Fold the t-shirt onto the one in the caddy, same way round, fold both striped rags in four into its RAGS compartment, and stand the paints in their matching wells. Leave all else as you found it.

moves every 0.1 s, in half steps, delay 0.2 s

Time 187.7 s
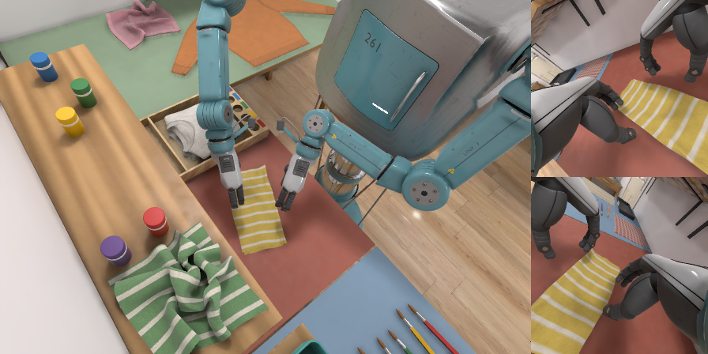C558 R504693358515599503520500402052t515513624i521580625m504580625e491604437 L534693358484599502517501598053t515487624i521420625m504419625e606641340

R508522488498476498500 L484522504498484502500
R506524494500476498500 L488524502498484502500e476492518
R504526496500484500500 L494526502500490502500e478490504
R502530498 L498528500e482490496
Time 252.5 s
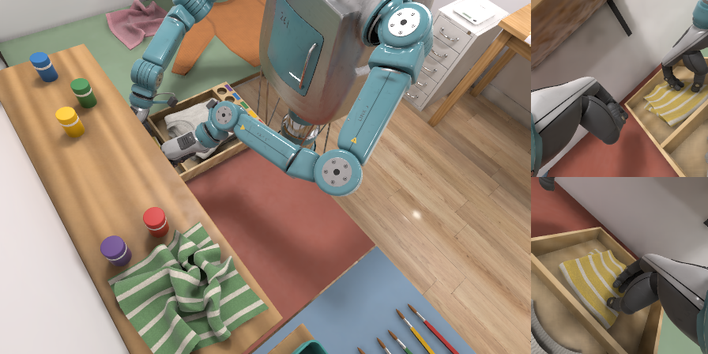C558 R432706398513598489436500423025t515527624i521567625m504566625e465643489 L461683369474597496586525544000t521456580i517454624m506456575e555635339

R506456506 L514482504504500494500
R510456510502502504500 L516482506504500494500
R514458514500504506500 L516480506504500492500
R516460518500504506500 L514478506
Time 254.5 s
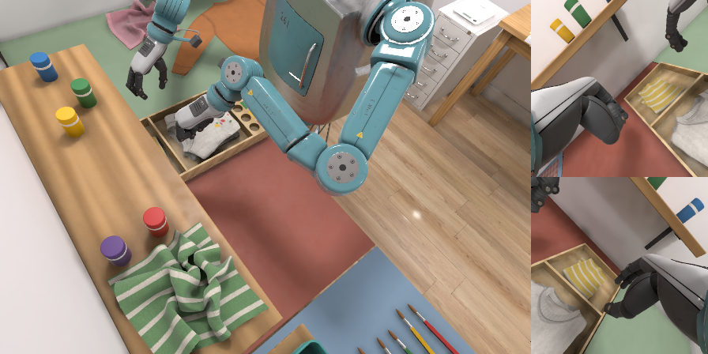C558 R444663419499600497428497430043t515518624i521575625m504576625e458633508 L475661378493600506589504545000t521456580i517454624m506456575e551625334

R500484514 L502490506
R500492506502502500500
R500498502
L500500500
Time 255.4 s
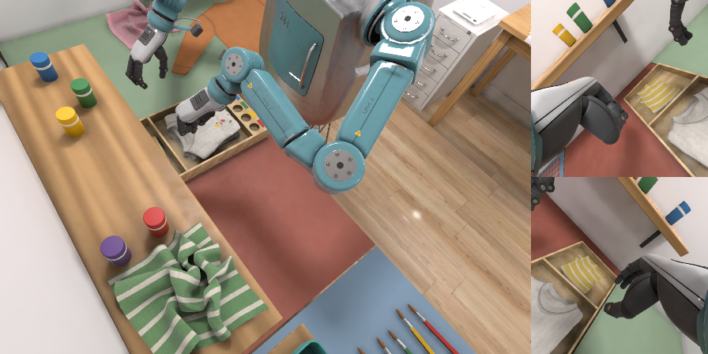C558 R444659422499600499427499432043t515518624i521575625m504576625e457631510 L475658380494600507589502546000t521456580i517453624m506456575e550624335

Lt495554533i503455498m498446544
Lt496549516i505471496m499447528
Lt499529502i504483496m500463508
Lt500511498m500482500
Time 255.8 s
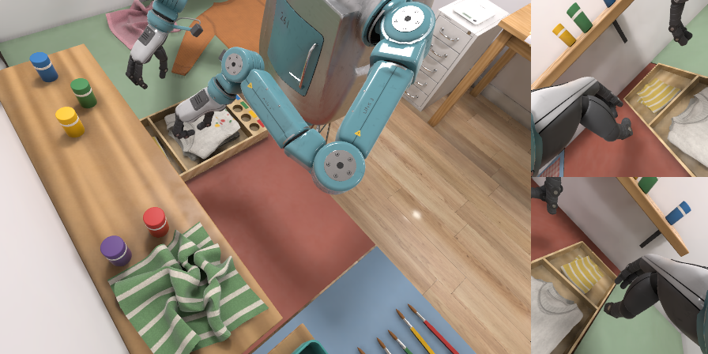C558 R444659422499600499427499432043t515518624i521575625m504576625e457631510 L475658380494600507589502545044t517481622i518411628m504433618e550624335

hold
Li500497499
Lt499501500
B500502500
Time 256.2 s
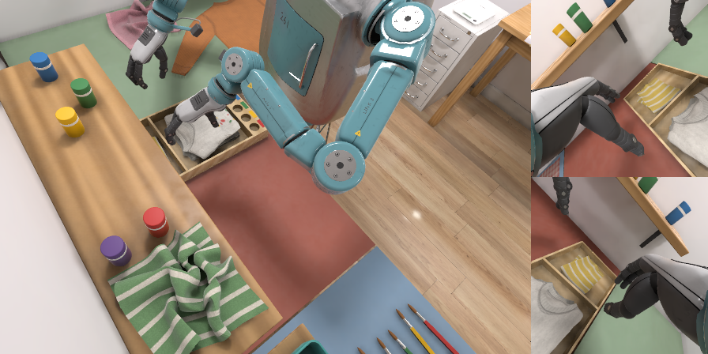C558 R444659422499600499427499432043t515518624i521575625m504576625e457631510 L475658380494600507589502546096t516511623i521396625m504395625e550624335

B498509502
B496520505
R504498496500500502500 L504500496502500500500 B494533509
L504500496 B492545511
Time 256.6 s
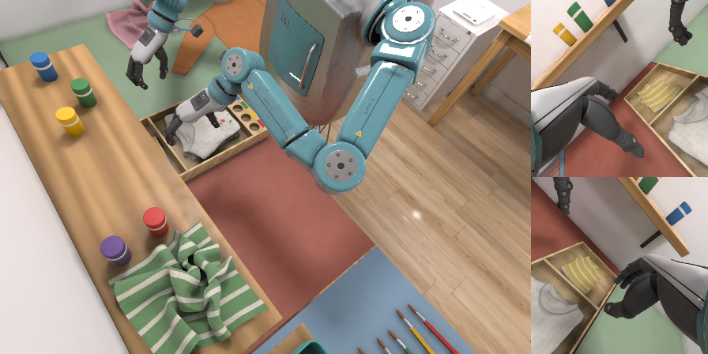C558 R445659421500600499427499432043t515518624i521575625m504576625e458631508 L476658379494600506589502546096t515512623i521394624m504394625e551624333

B490553513
B489557514
B488559515
B489559514
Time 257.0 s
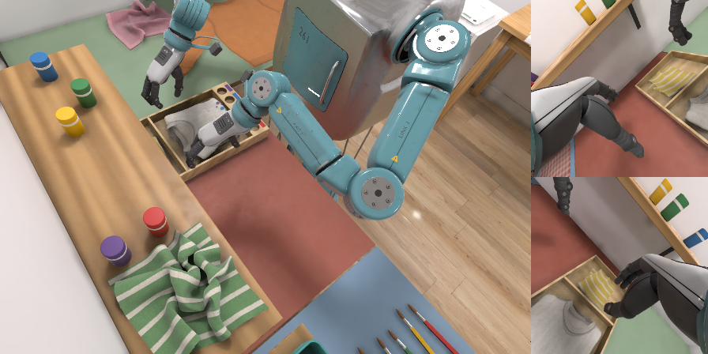C558 R459659403499600499429499429043t515518624i521575625m504576625e468631491 L492658362494600507587502549096t515512623i521394624m504394625e568624319

B490555513
B491548512
B492539510
B494528507
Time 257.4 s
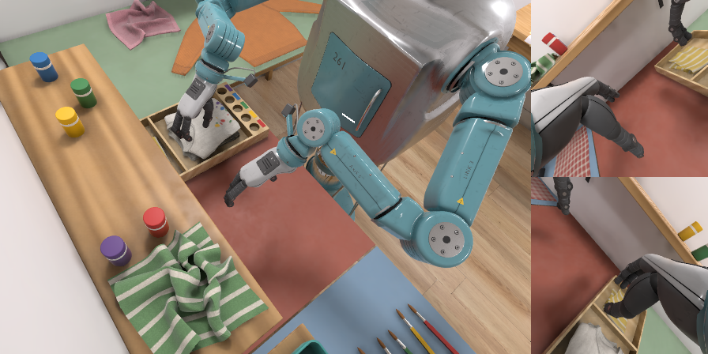C558 R479659378499600499433499426043t515518624i521575625m504576625e485631467 L514658339494600507585502552096t515512623i521394624m504394625e592624300

B497516504
hold
hold
hold
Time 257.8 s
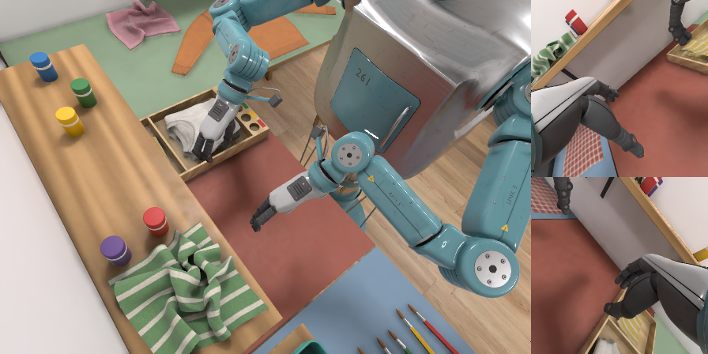C558 R491659366498600499434499425043t515518624i521575625m504576625e494631455 L527658328493600507584502554096t515512623i521394624m504394625e605624290

hold
hold
hold
hold
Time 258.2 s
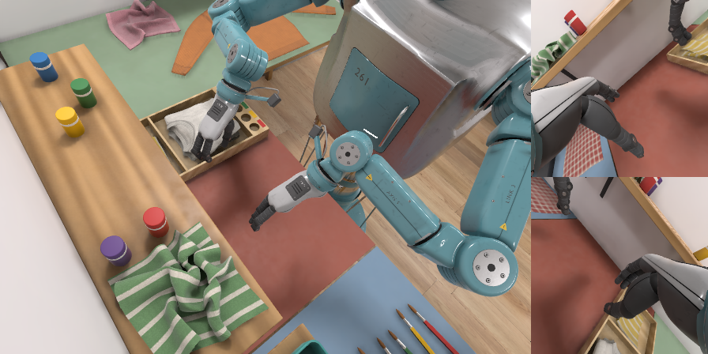C558 R490659367499600499434499425043t515518624i521575625m504576625e494631455 L526658328494600507584502554096t515512623i521394624m504394625e604624291

R506492496 L504492496t500494501i500504501m500505500
R512484488 L508484490t500489501i500510501m500511500
R518476480 L512476482t500487501i500512501m500513500
R522470476 L514472478t500489501i500512500m500513500
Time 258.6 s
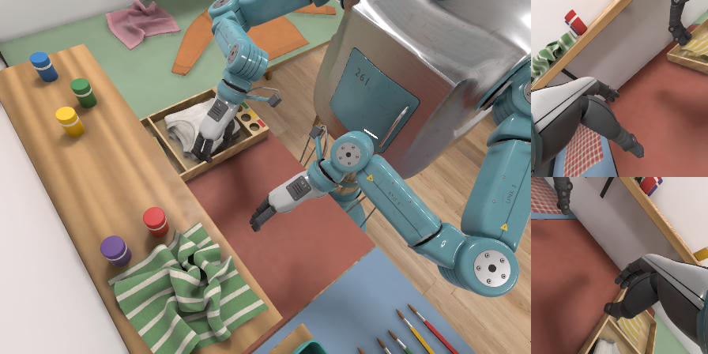C558 R491658366499600499434499425043t515518624i521575625m504576625e494631455 L526658328494600507584502554096t515511623i521396625m504395625e605624290

R523462472500502500500 L513464472i500511499m500512500
R525460467 L515460470i500511500m500512501
R523458466 L513460468t500499498i500512500m500512500
R523458466 L511462468500502500500t500494499i500506500m500505500
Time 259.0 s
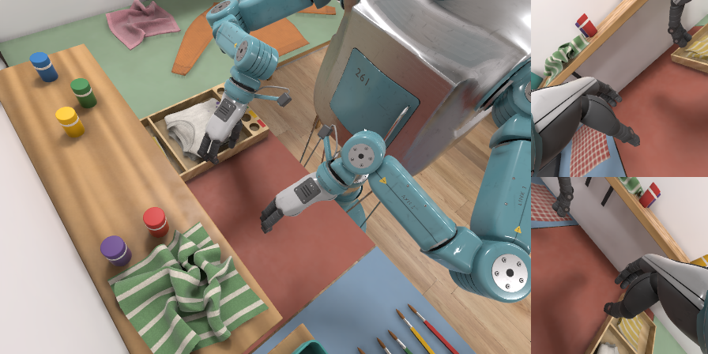C558 R495652361499600499434498425043t515518624i521575625m504576625e493630446 L529651323494600507584502554070t515496627i521411625m504411625e608620287

R521460466500502500500 L509460468t500491500i500505500m500505500
R519460464 L509460468t500490500
R517460464 L507460468t500499500i500503500m500502500
R517460464 L505462468t501490499i500509499m500505499
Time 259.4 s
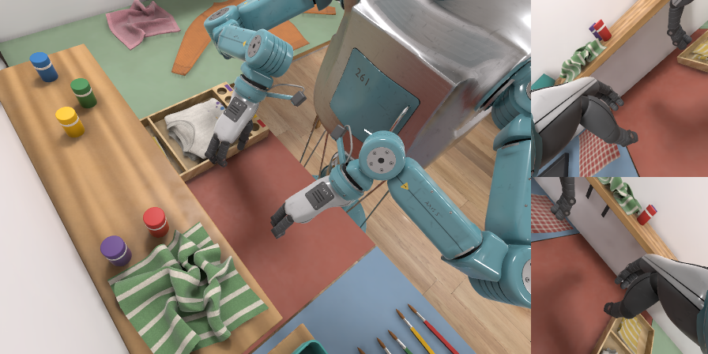C558 R500643354499600499433499426043t515518624i521575625m504576625e493627434 L531643316493600507584502554055t515491625i521422625m504421625e613615284

R515462466498502500500 L503462468t500497500i500501500m500501500
R515462466e499460460 L503462470t500495500i500502500m500502500
R513462466e493446464 L501460470t499500500i500496500m500498500
R513460464e493442466 L501460468t500500499i500497500
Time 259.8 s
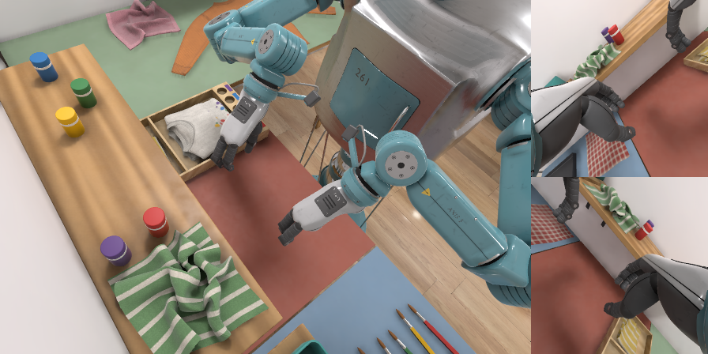C558 R503635346499600499433498426043t515518624i521575625m504576625e494622423 L533635309494600507584502554041t515483624i521428625m504426625e616610282

R511460462e497444466 L499460468t500501500
R509456460500498500500e501440466 L499458468
R507456456e501434470 L497456466
R503456454500498500500e503426472 L495454464
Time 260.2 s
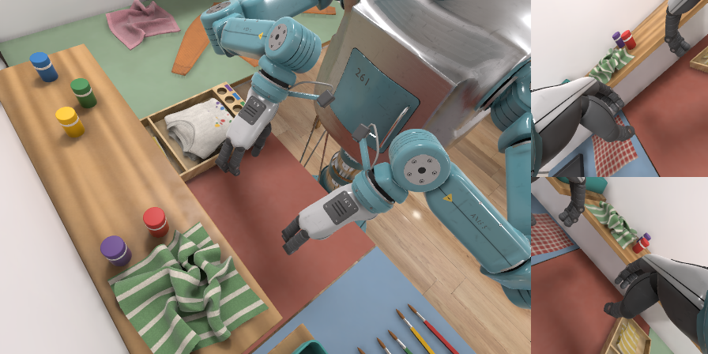C558 R506626338499600499432498427043t515518624i521575625m504576625e493610416 L533626303494600507584502554044t515483624i521424625m504424625e617606280

R499458454e507428474 L491458462t500499500
R493462454498498500500e512444476 L487462464
R489470456498496500500e515462474 L483472466
R485478458 L479480468
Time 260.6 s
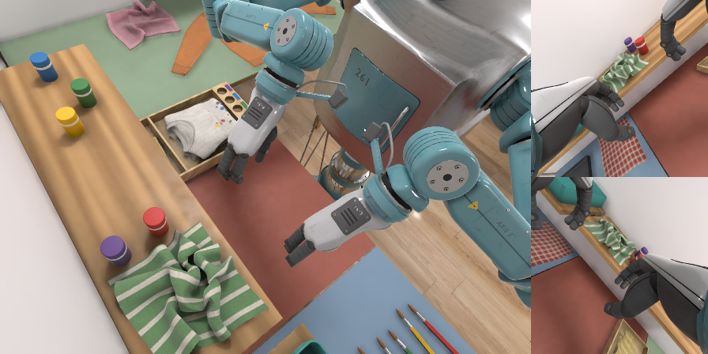C558 R507617329499600499433499426043t515518624i521575625m504576625e494595409 L532616295494600507584502554045t515483625i521424625m504424625e617601280

R477484458 L473488469
R473490459 L467494469
R467494455 L463498467498500500500e478486504
R463494453 L459498465e474488507
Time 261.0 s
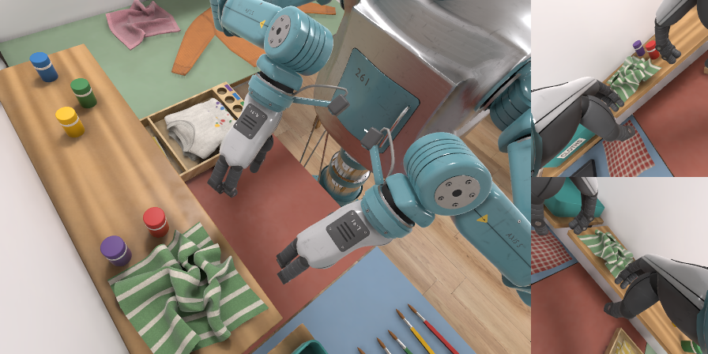C558 R504612319499600499434499425043t515518624i521575625m504576625e498589404 L528612288494600507584501554044t515483624i521424625m504424625e613599280

R463496455 L459498463
R461498455e528470475 L459500465
R461504459e528464475 L461504469
R461506463e531474473 L463508471
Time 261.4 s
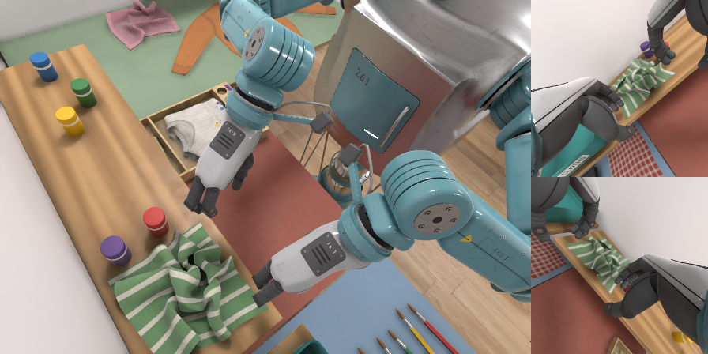C558 R496610310499600499434499425043t515518624i521575625m504576625e503586398 L519611280494600507584502554044t515483624i521424625m504424625e607596282

R465516469e530488475 L467514473
R469522473e530492477 L472520477
R476520480e526498477 L478520484
R482516486e522500484 L484516490500500500500
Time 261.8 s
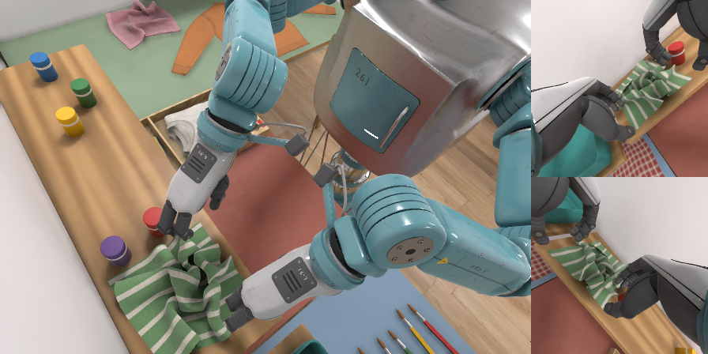C558 R488612302499600499434499424043t515518624i521575625m504576625e510580392 L511613274494600507584502554044t515482624i521424625m504424625e601596284

R490510494 L492508496
R496504498
hold
hold
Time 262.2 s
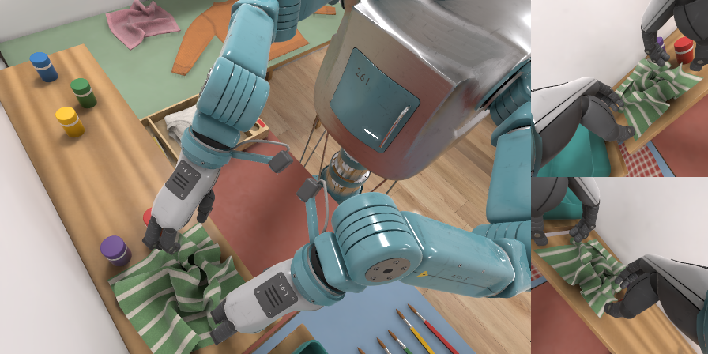C558 R484616298499600499435498424043t515518624i521575625m504576625e515580388 L508616272494600507585501553044t515483624i521424625m504424625e598596285

R500502500 L500502500
R500506500 L500506500
R500512500 L498512498
R500516498 L498516498
R498518498 L498518500
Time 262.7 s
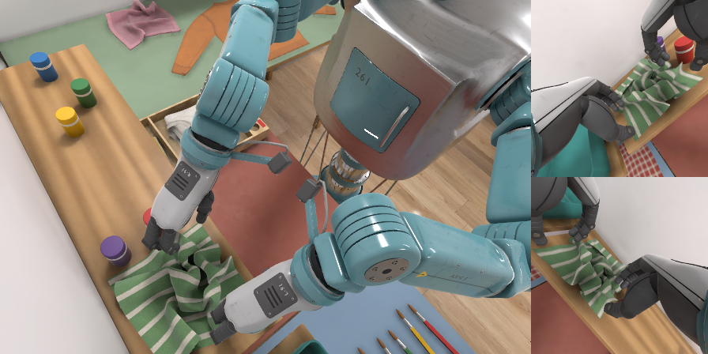C558 R484616298499600498434498425043t515518624i521575625m504576625e514580388 L508617272494600506585502553044t515483624i521424625m504424625e599597285

R500518500 L498518500
R500518500 L496516500
R498518500 L496514500
R498514500 L498512500
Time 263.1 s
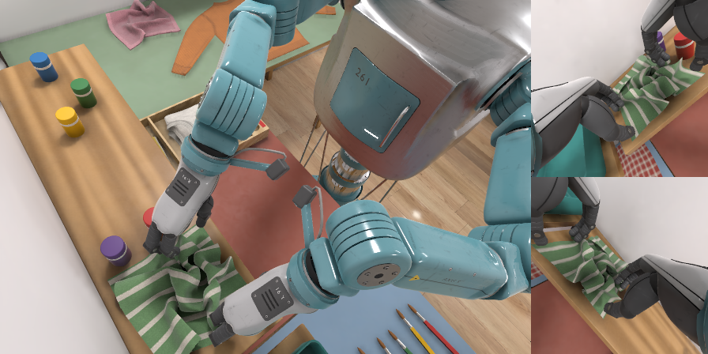C558 R484620298499600498434498424043t515518624i521575625m504576625e514582389 L507620271494600506585502553044t515483624i521424625m504424625e599598285

R500510500 L500510498
hold
L500502500
hold
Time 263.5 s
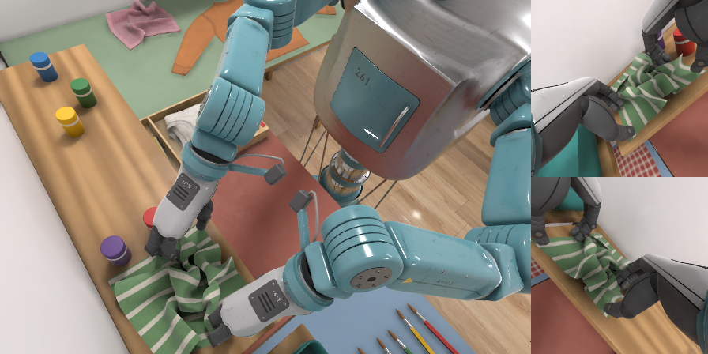C558 R484623298499600498434498425043t515518624i521575625m504576625e513584389 L507623271494600506585502553044t515483624i521424625m504424625e599600286

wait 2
R500502500 L500502500
R500506500 L500506500
R500508500 L500508500
R500508498 L500508500
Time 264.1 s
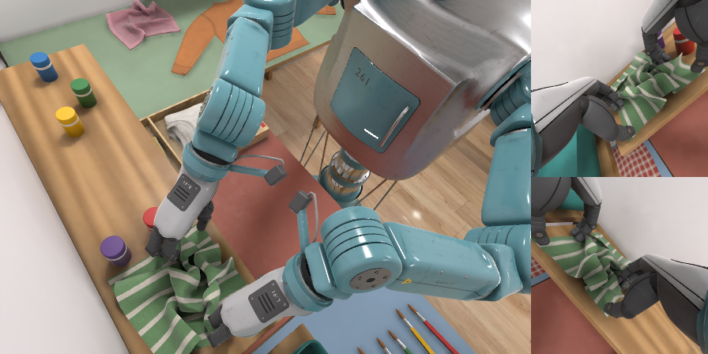C558 R484623298499600498434498425043t515518624i521575625m504576625e513584389 L507624271494600506585502553044t515483624i521424625m504424625e599600286

R500508500500500498500 L500506500
R500506500 L500506500
R500506500 L500508500
R500508500 L500510500
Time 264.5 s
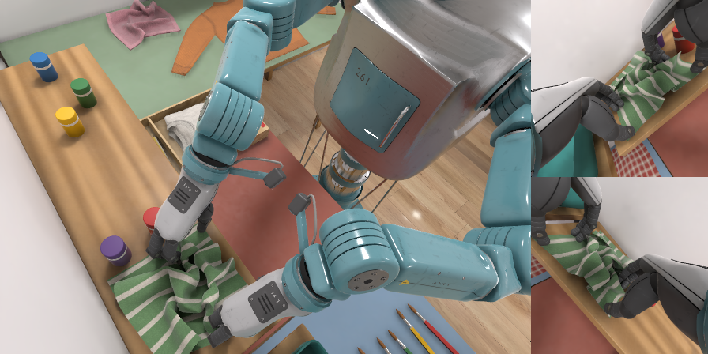C558 R484625298499600498434498425043t515518624i521575625m504576625e513585389 L507625271494600506585502553044t515482624i521424625m504424625e599601286

hold
Lt501501500m500500501
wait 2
Rt500505500i500496500m500495500 Lt500495500i500505500m500505500
R498508498
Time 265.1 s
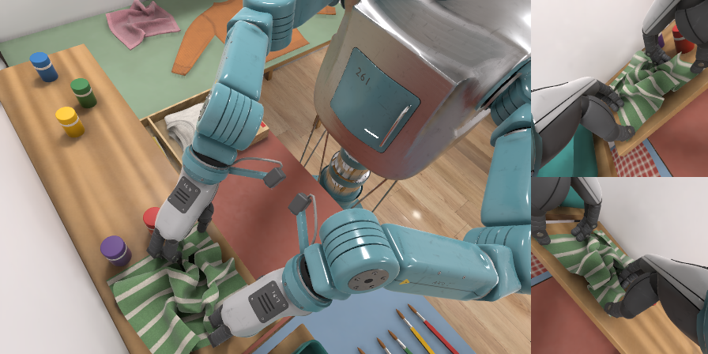C558 R484625298500600498434499424042t515518624i521575625m504576625e513586389 L507625271494600506585502553044t515483624i521424625m504424625e599601286

Ri500496500 Lm500505500
Rt500505500i500496500m500495500 Lt500496500i500504500m500505500
Ri500496500 L498512498500500500500t500496500i500504500m500505500
Rt500504500i500496500m500495500 Lt500496500i500504500m500505500
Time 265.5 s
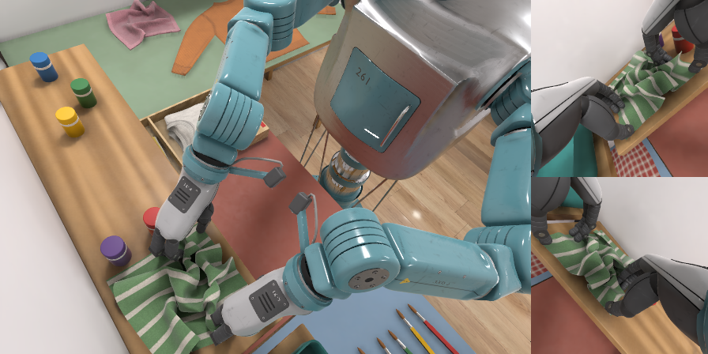C558 R484625298500600498434499424035t515521624i521571625m504571625e513586389 L507625272494600506585502553036t515480624i521428625m504429625e599601286

Rt500504500i500496500m500495500 Lt500495500i500504500m500505500
Rt500505500i500496500m500495500 Lt500495500i500504500m500505500
Ri500496500m500495500 Lt500494500i500504500m500504500
Rt500505500i500495500m500495500 Lt500494500i500504500m500504500
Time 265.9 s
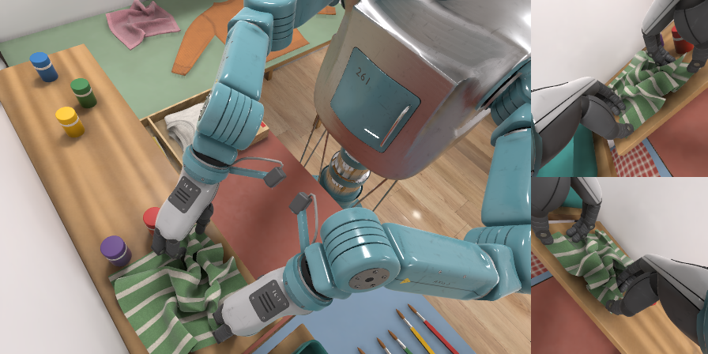C558 R484625298500600498434499424027t515524624i521567625m504565625e513586389 L507625272493600506585502553028t515477625i521433625m504435625e599601285

Rt501505500i500495500m500495500 L498510498t500494499i500504500m500504500
Rt501506500i500495500m500495500 Lt500494499i500504500m500504500
Rt501506500i500495500m500495500 Lt500494500i500505500m500504500
R498506498t500506500i500495500m500495500 L498510498i500505500m500504500
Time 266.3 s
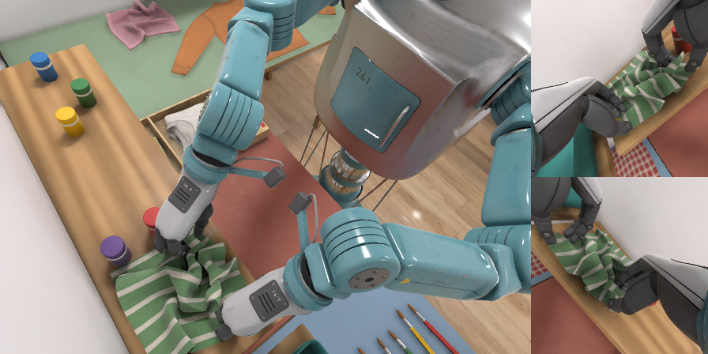C558 R484625298500600498434499424018t515527625i521561625m504559625e513586389 L507625272494600506585502553018t515472624i521438625m504440625e599601286

Rt500506500i500495500m500495500 L500512498t500496500i500505500m500504500
R498508498t500507500i500495500m500495500 Lt500494500i500505500m500504501
Rt500507500i500494500m500494500 Lt500494500i500505500m500504501
Rt500508499i500494499m500494499 L498510498t500494500i500505500m500504500
